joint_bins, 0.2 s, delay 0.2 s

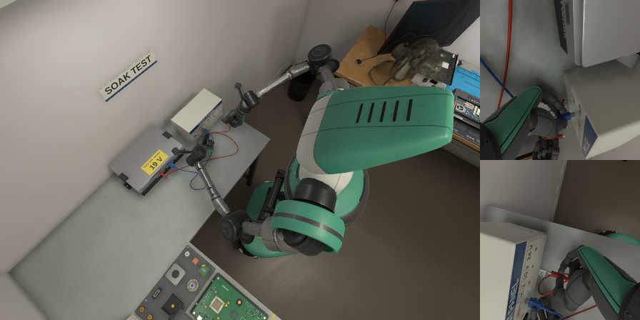R joints 83 71 -106 115 -121 42 3, 491 -223 61, 63 62 -46, -16 -48 -86, 0, tips 17 35 106, 19 55 108, 7 45 62, -10 43 56, -22 42 51. L joints 42 9 -46 70 69 -56 131, 547 -132 63, 21 -98 -4, 4 -3 100, 6, tips 15 -37 124, 23 -57 126, 6 -57 125, -10 -43 56, -22 -42 51. Torso joints 285. Base. Camera 196 362 1059, 12 -39 -91, -92 -38 4

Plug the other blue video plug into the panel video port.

128 128 128 128 128 128 128 1 128 128 128 128 128 128 128 128 128 128 128 128 128 128 128 129 127 128 127 128 128 127 0 128 126 127 128 129 128 128 128 128 128 128 128 128 128 128 128 128 128 128
